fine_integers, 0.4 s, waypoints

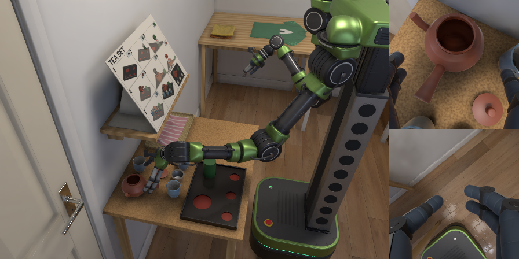R 383 -359 151, 41 -29 -87, -57 -82 0, 28, tips 0 -23 146, 12 22 146, -12 22 147. L 707 451 78, 55 22 -81, 37 -93 0, 126, tips 0 73 146, 12 -72 146, -12 -72 146. Base. Camera 314 1288 1070, 17 -75 -64, -98 -22 0
38305,-35866,15078,27560,-8704,7386,2821,0,-2327,14569,1152,2162,14646,-1151,2247,14690,70679,45148,7819,-28298,-5378,-9179,12610,0,7307,14567,1152,-7164,14627,-1152,-7185,14633,0,0,0

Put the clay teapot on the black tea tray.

38322,-35874,15064,27564,-8706,7383,2799,0,-2366,14588,1152,2153,14652,-1151,2256,14685,72983,46019,5956,-28288,-5382,-9189,11634,0,6757,14667,1151,-6664,14727,-1152,-6685,14733,4,-11,0
